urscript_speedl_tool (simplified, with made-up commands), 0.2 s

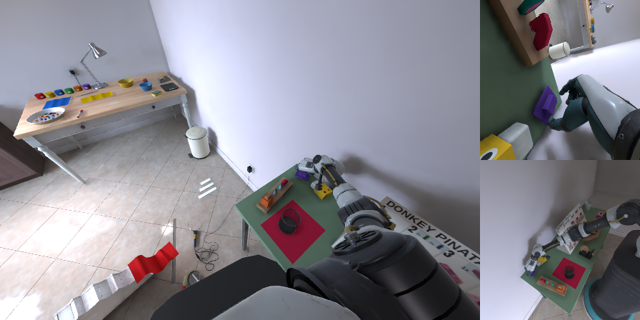R 372 721 598, 27 87 42, -85 0 53, 39, tips 15 10 124, 15 83 125, 6 44 75, -10 40 66, -21 39 59. Base. Head -25 46. Camera 769, 0 72 69, 100 0 0

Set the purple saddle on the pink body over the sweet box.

speedl(in_tool([0.031, 0.003, 0.055, 0.00, 0.00, 0.00]), a=5)
rq_move(166)
set_thumb([0.000, 0.008, 0.000])
set_index([0.000, -0.011, 0.000])
set_middle([0.000, 0.000, 0.000])
set_ring([0.000, 0.000, 0.000])
set_little([0.000, 0.000, 0.000])
set_base([0.000, 0.000, 0.00])
set_head([0.00, 0.00])
